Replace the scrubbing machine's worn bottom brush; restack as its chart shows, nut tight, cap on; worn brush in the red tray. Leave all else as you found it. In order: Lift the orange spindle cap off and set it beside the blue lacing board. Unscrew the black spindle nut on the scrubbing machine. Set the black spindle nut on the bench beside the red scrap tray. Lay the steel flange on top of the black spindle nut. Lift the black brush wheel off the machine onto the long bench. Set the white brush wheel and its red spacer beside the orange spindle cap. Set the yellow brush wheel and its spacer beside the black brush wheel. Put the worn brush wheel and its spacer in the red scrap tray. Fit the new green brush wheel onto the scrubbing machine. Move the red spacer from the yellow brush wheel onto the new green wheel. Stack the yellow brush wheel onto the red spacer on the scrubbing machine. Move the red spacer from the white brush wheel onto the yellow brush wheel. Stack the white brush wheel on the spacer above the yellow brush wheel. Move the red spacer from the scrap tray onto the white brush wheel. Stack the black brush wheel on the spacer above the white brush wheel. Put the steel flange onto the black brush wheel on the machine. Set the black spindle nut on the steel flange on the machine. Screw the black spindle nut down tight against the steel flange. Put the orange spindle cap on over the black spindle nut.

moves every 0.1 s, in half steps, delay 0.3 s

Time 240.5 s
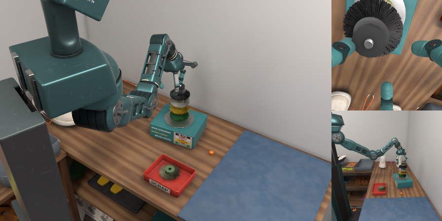C536 R506697560500600500431500427077t500448653i538522652m462522652e477670491

R510500473t500508499
R501500474t500509499
R495500479t500509499
R487500482t500509499
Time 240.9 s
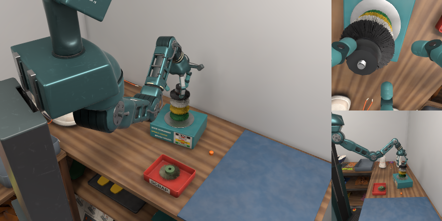C536 R511697555500600500430500428077t500449653i538522652m462522652e480672488

R478498491t500508500
R473498500t500507500
R468500511
R464500522
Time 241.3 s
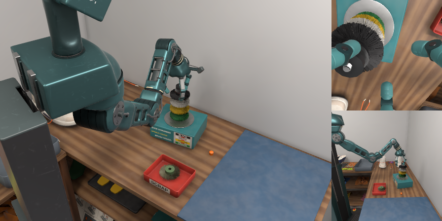C536 R510697551500600500430500429073t500455652i538522652m462522652e479675486

R459500532t500499500
R467500539t500493501
R484504539t500488502
R502504533t500486502
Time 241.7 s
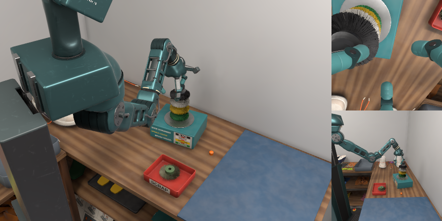C536 R505697551500600500429500430064t500467651i538522652m462522652e477676487

R514504522t500485502
R523502515t500485502
R530502508t500487501
R534502500t500490501
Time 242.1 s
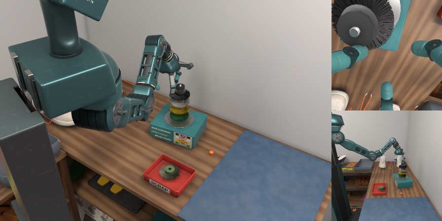C536 R501697558500600500431500428067t500463651i538522652m462522652e474673490

R536502488
R534498482t500501500
R526498478t500504500
R517500475t500507500
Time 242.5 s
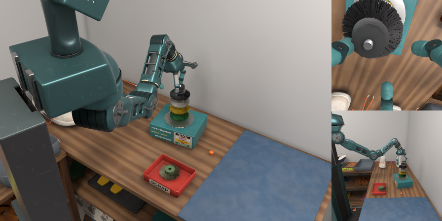C536 R506697560500600500431500428078t500447653i538522652m462522652e477670491

R507500475t500507500
R501500477t500507500
R495500479t500508499
R487500482t500508499
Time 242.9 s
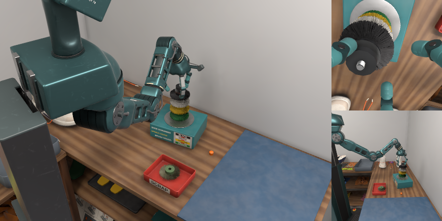C536 R511697555500600500430500428077t500449653i538522652m462522652e480672488

R480500490t500508499
R473500500t500507499
R467500509t500507499
R464500522
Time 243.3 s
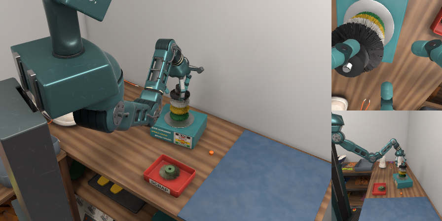C536 R510697551500600500430500429074t500453653i538522652m462522652e479676486

R460500534t500501500
R465500540t500494501
R482504540t500488502
R500504534t500486503
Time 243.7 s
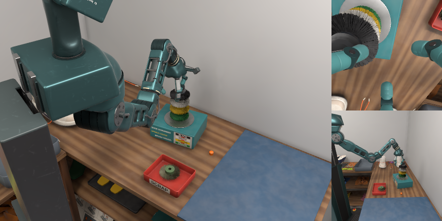C536 R506697551500600500429500430064t500467650i538522652m462522652e477676486

R513502525t500486503
R523502515t500486502
R529502506t500488501
R533502498
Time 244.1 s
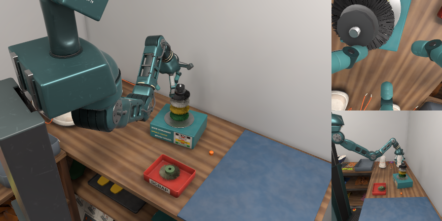C536 R501697558500600500431500428068t500462651i538522652m462522652e474673490

R536500488
R533498484t500501500
Rt500504500
Rt500506500
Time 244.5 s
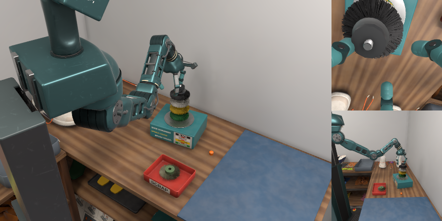C536 R506698560500600500431500428077t500448653i538522652m462522652e477670491

R499500498t500508500
Rt500509499
Rt500510499
Rt500511499
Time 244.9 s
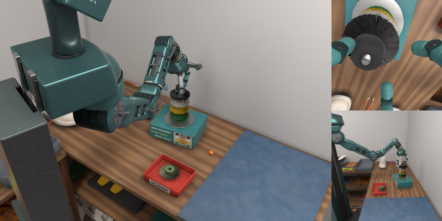C536 R509698558500600500431500428078t500447653i538522652m462522652e479671490

Rt500512499
Rt500513499
hold
R501498487t500514498
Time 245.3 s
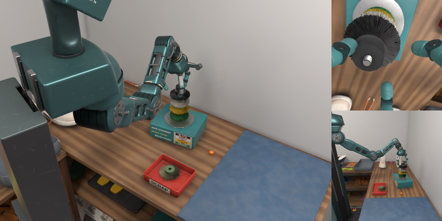C536 R510698558500600500430500428076t500450653i538522652m462522652e479671490

R506498478t500514498
R506500471t500515497
R500500470t500515497
R491498474
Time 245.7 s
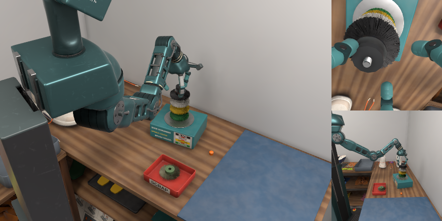C536 R511698557501600500430501428075t500451653i538522652m462522652e479671489

R484498482
R478498491t500504499
R474500499t500501500
R473500507t500498501
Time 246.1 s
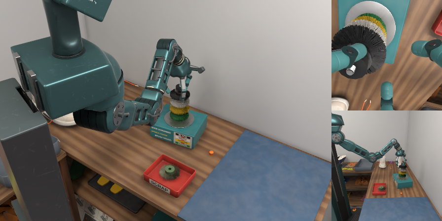C536 R511698551500600500430500429067t500463651i538522652m462522652e480675486

R469500515t500495501
R471500524t500492502
R474500532t500489502
R483502535t500486503
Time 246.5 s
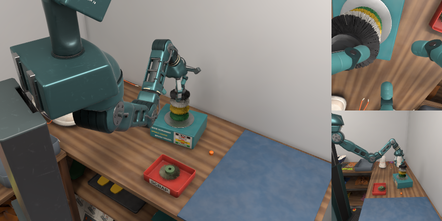C536 R507698550500600500430500429064t500467650i538522652m462522652e477676486

R495504534t500484503
R507504530t500483503
R518504524t500482502
R528502514t500484501
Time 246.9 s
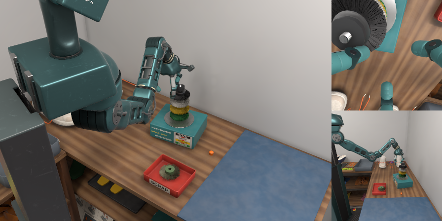C536 R501697555500600500430500428065t500466651i538522652m462522652e475674488

R532500504
R532500494
R531498488t500500501
R524498482t500504500
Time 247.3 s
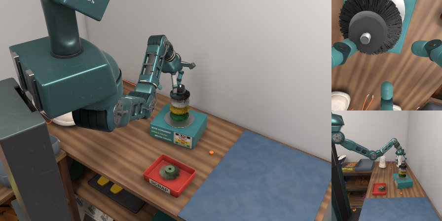C536 R504698560500600500431500428077t500448653i538522652m462522652e475671491

R519500479t500506500
R515502477500500500500t500507500
R508502474t500508500
R499498476t500509499
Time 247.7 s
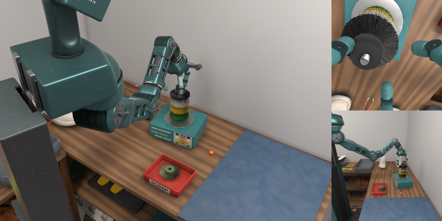C536 R510698557500600500430500428078t500446653i538522652m462522652e479671489

R493498480t500508499
R495500479t500508499
R502500476
R513500491t500505499
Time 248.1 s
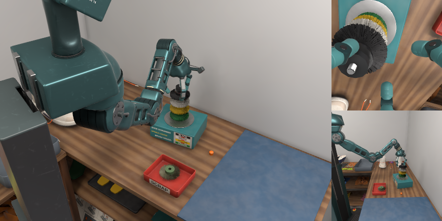C536 R511698552500600500430500428075t500452653i538522652m462522652e480675486

R525498514t500499500
R524498532t500497500
R514500542t500500501i499500500m501500500
R502500540500492500500t500504500i494497500m506497500
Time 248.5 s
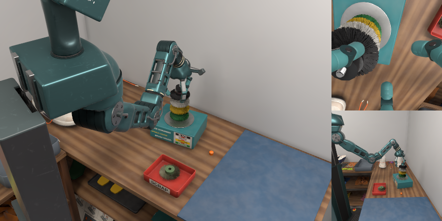C536 R512698549500600500431500428070t500459652i538522652m462522652e480677484

R496498535500484500500t500505500i492495500m509495500
R494498532502478499500t500505500i496498500m504498500
R494500529502476499500t500505500i496498500m504498500
R495500521500484500500t500505500i496498500m504498500
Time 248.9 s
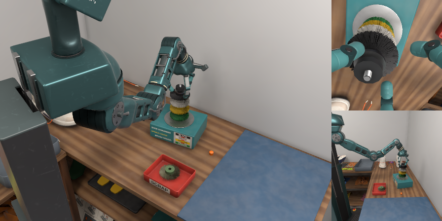C536 R515698557500600499433499425065t500460652i535520652m464521652e482670489

R498500511t500505500
Rt500505500i496498500m504498500
R500500500503500500500t500505500i496498500m504498500
Rt500505500i496498500m504498500
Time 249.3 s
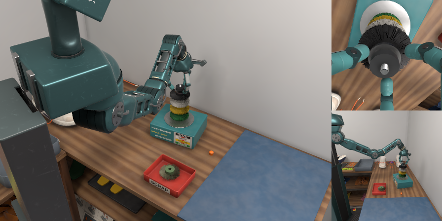C536 R514698563500600499444499417052t500466652i530517652m470517652e483666491

Rt500505500i496498500m504498500
Rt500505500i496498500m504498500
R500500500t500499500i496498500m499500500
Rt500499500i496498500
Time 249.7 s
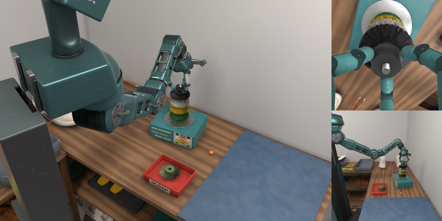C536 R514698563500600500444500417041t500473652i526515652m475515652e483666491

Ri496498500
Ri499499500
R500500500500508500500t500509496i490494495m511494496
R500500500500518500500t500518493i480488489m522488490
R498498501500532500500t500518492i479488488m522487489
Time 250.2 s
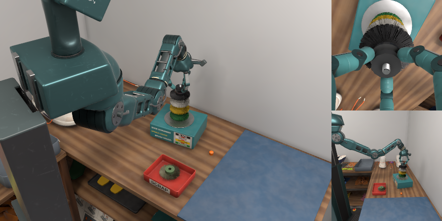C536 R514698563500600500444500417038t500473653i521512653m474515652e483666491

R500498500500544500500t500521490i475486484m525485486
R500498500500550500500t500524488i471483481m529484483
R500498500500550500500t500524488i470483480m530483482
R500498500499550498500t500525487i469482479m530483481
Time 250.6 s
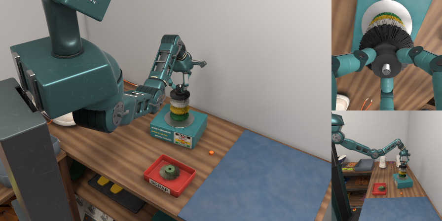C536 R514698563500600500434500425033t500476652i520511652m477513652e482666492

R500498500499552498500i468481478m531482480
R500498500500552500500t500525487
R500498500500550500500t500526486i467481476m532482479
R500496500500550500500t500527485m533482478
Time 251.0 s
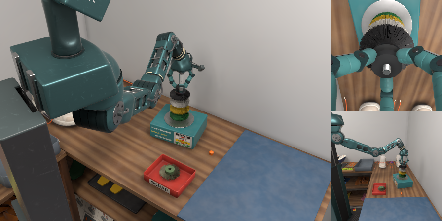C536 R514698563500600500411500455032t500476651i520511651m477513651e480661495

R501496502500552500500t500529483i464479472m536480475
R501496502500544500500t500532480i461477467m539478470
R500496500502534499500t500532480i460477466
R500496500502522499500t500532481m539479470
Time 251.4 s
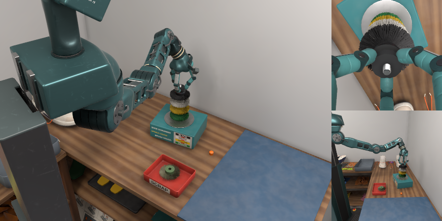C536 R514698563500600500400500491032t500476651i520511651m478513651e479653499

Rm539479470
hold
Ri460477467m539479470
Rt500529483i463478471m536481474
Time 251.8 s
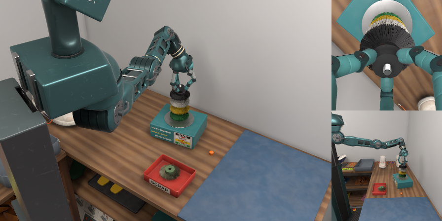C536 R514698563500600500401500516031t500477651i520512651m478513651e479643502

Rt500514494i481489490m518490491
R500494500t500499500i499500500m500500501
Rt500499500i501500500m499500500
Rt500499500i501500500m499501500
R500498500t500499499i500500499m499501499
Rt500497499i501501499m497502499
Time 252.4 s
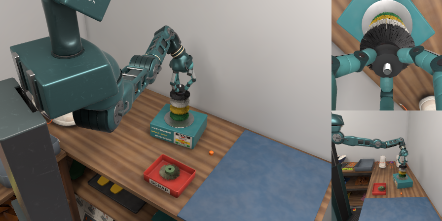C536 R514698563500600500401500517033t500476651i521512652m477513652e479642502

Rt500489500i509505499m492505500
Rt500484502i516510500m487508501
Ri513507500
Rt500493501
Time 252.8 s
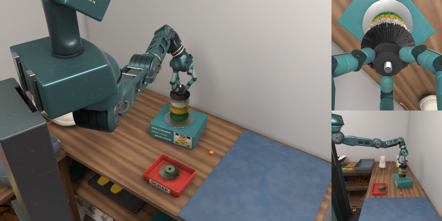C536 R514697563500600500402500517038t500474651i524514652m476514651e479641502

R499500498500496500500i502501500
R500500500500486500500
R500502500498474501500t500504500i498499501m503498500
R502500499500468500500t500505500i493496501m504498500
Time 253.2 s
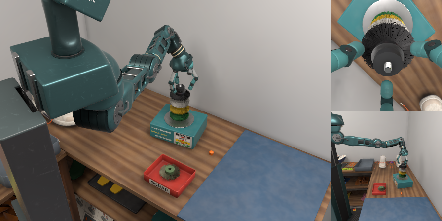C536 R514698563500600500402500518069t500458653i537522652m463521652e479641502

R500500497500466500500t500505500i496498500m504498500
R499500498500466500500t500505500i495497500m504498500
R500500500500466500500i496498500m504498500
R500502500500466500500t500505499i494497499m505497499
